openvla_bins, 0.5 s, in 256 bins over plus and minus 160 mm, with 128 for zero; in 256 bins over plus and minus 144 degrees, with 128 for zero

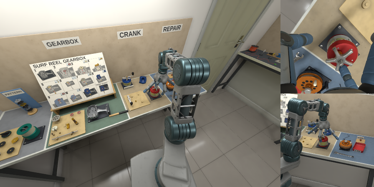R 150 -36 806, 0 69 72, -34 -68 65, 85, tips 0 -52 157, 124 0 138, 0 52 157, -124 0 138. Camera 668, 0 -69 -72

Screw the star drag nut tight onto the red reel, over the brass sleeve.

142 153 105 128 128 128 135 128 128 128 128 128 128 128 128 128 128 128 128
